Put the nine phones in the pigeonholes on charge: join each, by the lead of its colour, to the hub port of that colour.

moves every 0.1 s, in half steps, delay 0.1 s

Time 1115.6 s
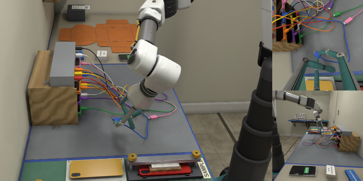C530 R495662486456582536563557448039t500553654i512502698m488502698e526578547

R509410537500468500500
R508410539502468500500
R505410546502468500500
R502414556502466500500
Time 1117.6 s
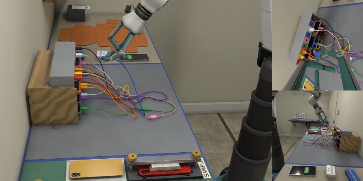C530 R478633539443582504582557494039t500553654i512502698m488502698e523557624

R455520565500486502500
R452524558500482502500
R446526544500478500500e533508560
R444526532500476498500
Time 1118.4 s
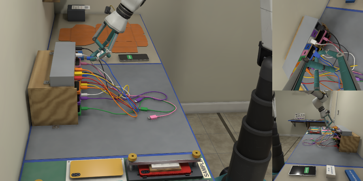C530 R463640551446584493584554511039t500553654i512502698m488502698e530560638

R473500498501490494500
R484498498
R492498499501496496500
hold
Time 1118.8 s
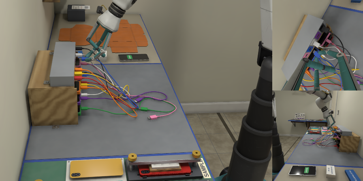C530 R459640551449586492585551514039t500553654i512502698m488502698e530560637

hold
hold
hold
hold
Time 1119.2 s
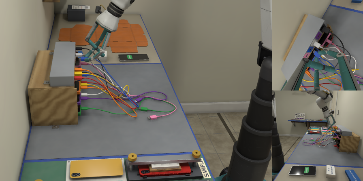C530 R459640551450586492585550515039t500553654i512502698m488502698e529560637

R500496498498500502500
R497494496499500504500
R495492495499500506500
R495492495499500506500
R495494495
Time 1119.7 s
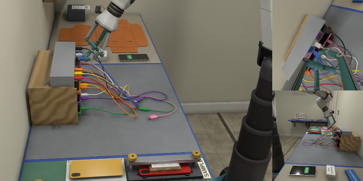C530 R458640550448585491584552515039t500553654i512502698m488502698e529560637

R495496497499498504500
hold
hold
R502496500
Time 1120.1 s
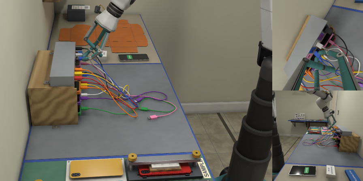C530 R457640550447584490583554515039t500553654i512502698m488502698e529560637

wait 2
R502496502496502501500
R502496502494502499500
R500496502
R498498500
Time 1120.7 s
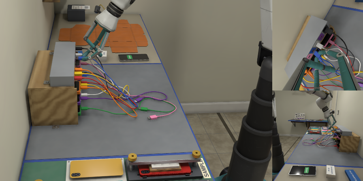C530 R457639550447584489583554514039t500553654i512502698m488502698e530560638

R498498498498500500500
R498498498
R497498496
R496496499
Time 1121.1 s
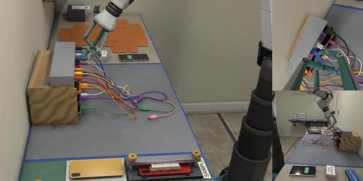C530 R456639550447584488583554513039t500553654i512502698m488502698e530560638

R493496497
R492496497
R492496497
R490496497
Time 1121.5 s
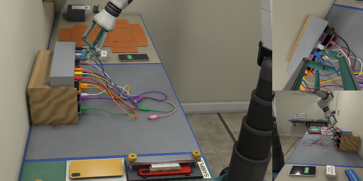C530 R455639550447584488583554513039t500553654i512504698m488504698e530560638

hold
hold
hold
R496496499
hold
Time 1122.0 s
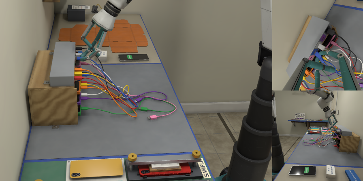C530 R454639550447584488583554513041t500553654i512506698m488506698e529561637

hold
R496496499
R494494499
R492494499
R490494499
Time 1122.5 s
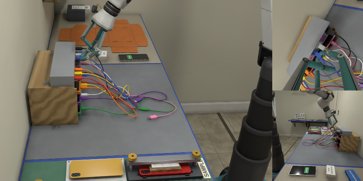C530 R454639549447584488583554513041t500553654i512507698m488506698e529561637

R490494499
R488494498
hold
hold
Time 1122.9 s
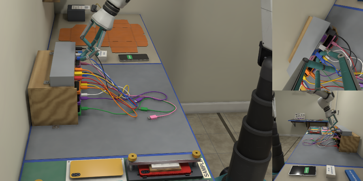C530 R453638549448584488583554513042t500553654i512508698m487508699e529560637

hold
hold
hold
R490496499
hold
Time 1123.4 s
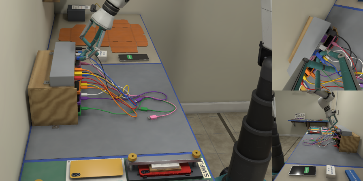C530 R453638549448584488583554513042t500553654i512508699m488508699e529560637

R488496500
hold
R488498500
hold
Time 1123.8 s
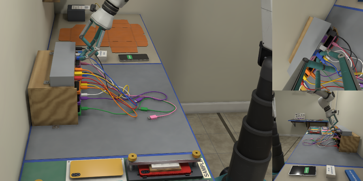C530 R453638549448584488583553513042t500553654i512509699m488509699e529560637

hold
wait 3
R490498499
hold
R488498498
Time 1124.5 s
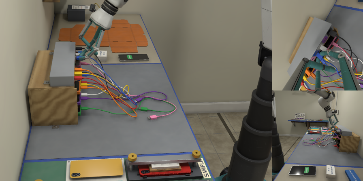C530 R452638550448584488583554513043t500553654i512509699m487509699e529560637

R488498498
hold
hold
hold
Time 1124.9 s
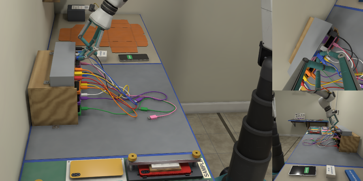C530 R452638549448584488584553513043t500553654i512509699m487509699e529560636

R494498499
R496498499
R498498498
R500498498
hold
R498498498
hold
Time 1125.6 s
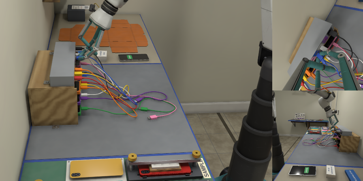C530 R452638549448584488583554513042t500553654i512508699m488508699e529560636

hold
Ri507504500m493504500
Ri510506500m490506500
Ri513507500m487507500
Ri514505501m496502500
Ri514503503m504498500
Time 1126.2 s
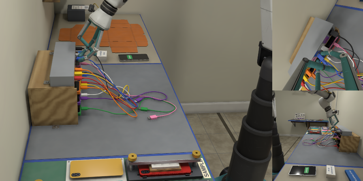C530 R451638549447584488583554513054t500553654i516512697m476515699e529560636

Ri512501504m507496500
Ri508498504m505497500
Ri505496504
Ri504495504
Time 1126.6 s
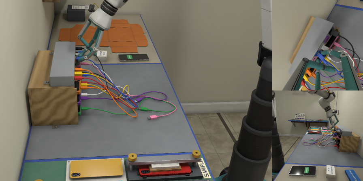C530 R451638548447584488583554513050t500553654i517511698m483511699e529560636

Ri504495503
Ri505498501
Ri506502498
Ri508505496
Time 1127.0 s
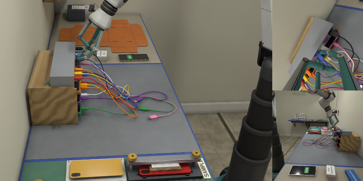C530 R451638549447584488583554513046t500553654i515506700m483511699e529560636

Ri508508496
Ri509510498
R505490503i509509502
R505484503i506503504
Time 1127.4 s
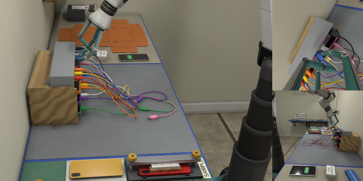C530 R451638549447584488583554513049t500553654i516512694m483511699e529560636

R507478503i500494504
R510478503i496487503
R518480501i497484502
R528490498500500502500i500498501
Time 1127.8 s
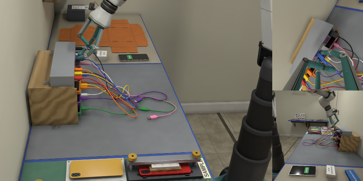C530 R451636549447584488583554513047t500553654i516508698m483511699e529560637

R536498497501506510500i502506501m500499501
R538508494501512520500i503508500e501498504
R534522495502518528500i502504500
R525530494503520532500i501502500
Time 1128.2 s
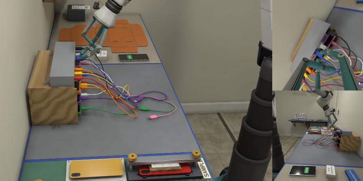C530 R455636549444582489581557511047t500553654i516508700m483510699e530560638

R517530493501516524500
R509524495500510516500
hold
hold
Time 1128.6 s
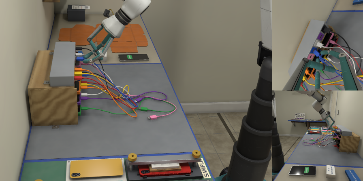C530 R457640549433574495574567505048t500553654i517510700m483510699e528561635

R504500499
hold
hold
R504494499
hold
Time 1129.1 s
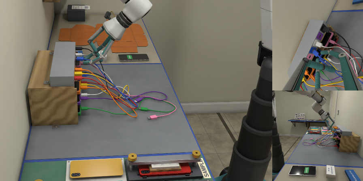C530 R457641549432573496573569504048t500553654i517510700m483510699e528562635

R504492499
hold
hold
hold
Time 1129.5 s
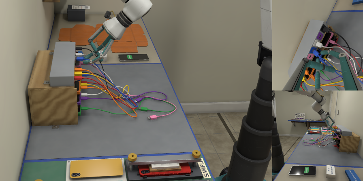C530 R457640549432573496573569504048t500553654i517510700m483510699e528561635

Ri489493500m511493500
hold
hold
Ri491495498m509495498
Ri487493496m512493497
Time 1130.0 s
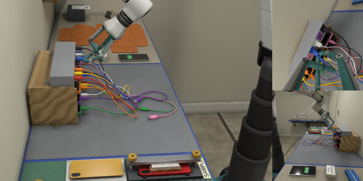C530 R458640549432573496573568504037t500553654i510505701m490505701e528561635

Ri484491495m515491496
Ri481490493m517491494
Ri482490492m517491492
Ri482491491m518493491
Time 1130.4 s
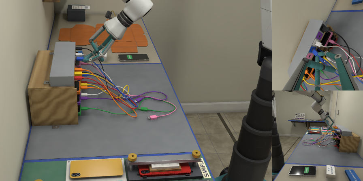C530 R458640549432573496573568505032t500553654i506503700m493503701e528561635

R496496501
hold
hold
hold
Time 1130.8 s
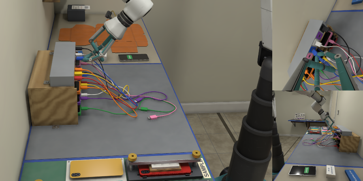C530 R458640549432573496573568505030t500553654i505501699m493501699e528561635

R494496503499496496500
R493494507501492492500
R491492509502488488500
R492492511502486486500
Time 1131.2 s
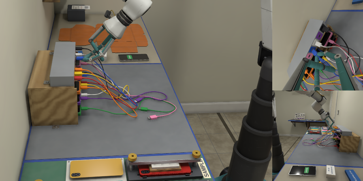C530 R458640549434575494575566506030t500553654i505501699m493501699e529561636

R489492508
R486492504
R486492500
R484492498i501502501m503503500
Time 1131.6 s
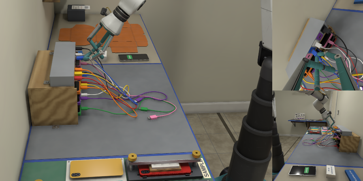C530 R458640550439579491578562511031t500553654i505502699m492502699e530561638

R482494499i502503501m504504500
R482494499i502501501m506502500
R484494498i500495500m507496499
R486494498i497488499m507488498
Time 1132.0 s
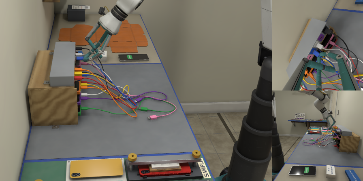C530 R456639550439579491578561511039t500553654i509510701m494511701e530560638

Ri493481496m507480495
R486494498
hold
Rm498495499
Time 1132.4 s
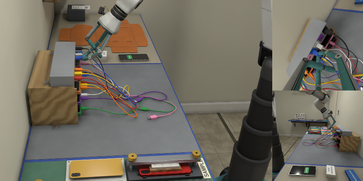C530 R456639550440579492579561511034t500553654i509504701m495506700e530560637

Rm497493498
Rm496490498
Rm498486498
R489494494m500483498
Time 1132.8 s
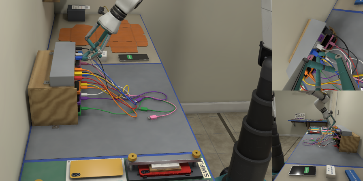C530 R456639551440579492579561511034t500553654i507505700m493506699e530560637

R489494492m502481499
R495496493
R499496494
R502498498
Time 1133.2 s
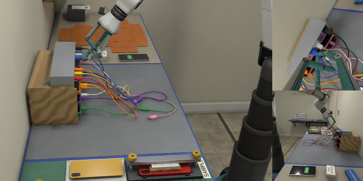C530 R457639550440579492579561511032t500553654i507503700m493503701e529560637

R504498499
Rm502503499
R500494498m504508497
Ri494490496m505511496
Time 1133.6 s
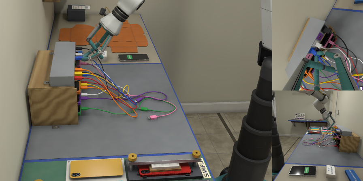C530 R457640550439579492578561511032t500553654i507499700m493503700e530561638

Rm506509496
Rm504502499
Rm500495502
Rm498493502
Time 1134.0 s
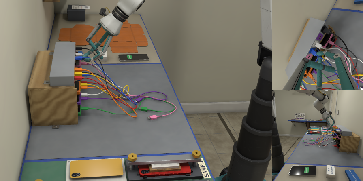C530 R457640550439579492578561511033t500553654i506499700m497510698e530561638

Ri507504500m490498501
Ri511507499m489502500
Ri510506498
Ri512506499
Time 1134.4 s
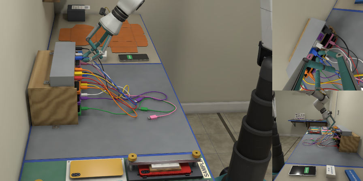C530 R457640550439579491578562511042t500553654i514504699m487508699e530561638

Ri503504501
Ri498502501
Ri495501501
hold
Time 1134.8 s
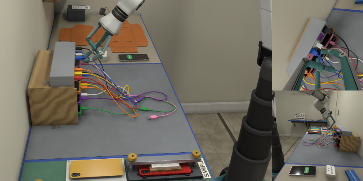C530 R457640550439578491578562511046t500553654i517508699m485509699e530561638

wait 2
R506492499
R510488501
R520478501
R535470503
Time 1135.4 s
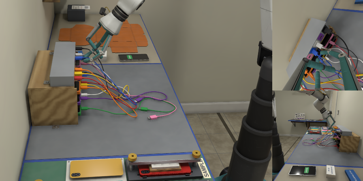C530 R457639550439579491578562511046t500553654i515509699m485509699e530561638

R564466509500496500500
R595470514500492500500e531490548
R618494519502482498500
R628520520502470498500
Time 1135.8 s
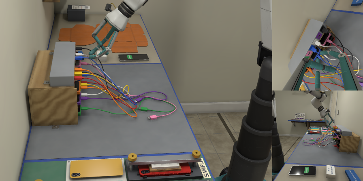C530 R466635551439578490577562512046t500553654i515509699m485509699e534559644

R628546520501460496500
R622562520501454496500
R620570521501452496500
R618572519503452495500
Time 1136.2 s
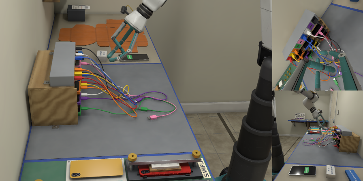C530 R483640553442579481575561525046t500553654i515509699m485509699e540561652

R611574516501456496500
R605578515501460496500
R595580512501468496500
R587580512501474496500
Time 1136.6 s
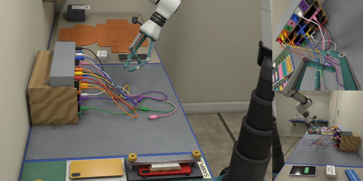C530 R500651555450581469568559543046t500553654i515509699m485509699e549563660

R574574507502482498500
R564566507500486498500
R551556505500490498500
R541544504
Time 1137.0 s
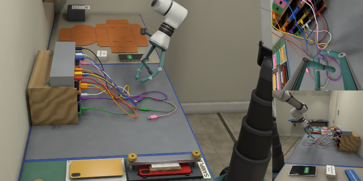C530 R512663556455582464563558551046t500553654i515509699m485509699e551565662

R531534504502496500500
R522522501500496500500
R516514500
R510506501500498500500
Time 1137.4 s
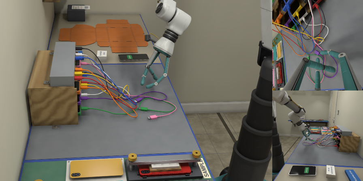C530 R517670557456582462562558553046t500553654i515509699m485509699e551567662

hold
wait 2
Ri502501500m498501500
hold
hold
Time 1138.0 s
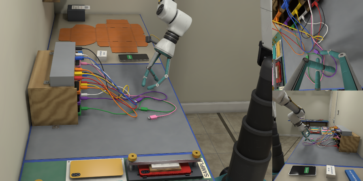C530 R518671557457582462562557554047t500553654i516509699m484510699e551567662

hold
R504498497
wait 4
R495504491500498500500
R487508480500494500500
R475514465500490500500e470502472
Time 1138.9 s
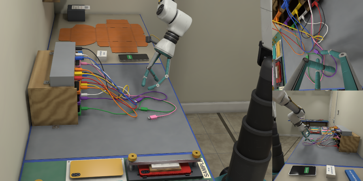C530 R518671557457582462562557554049t500553654i517510699m483510699e551567662

R465518457500488500500
R458522450500486500500
R458524450500486502500
R465526455500486502500
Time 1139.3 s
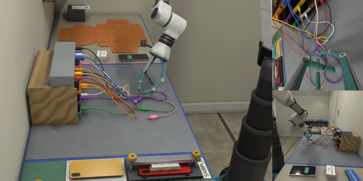C530 R513674551459582460559557557049t500553654i517510699m483510699e545568656

R475526465
R487526478500494500500
R496526488500496500500
R505522493
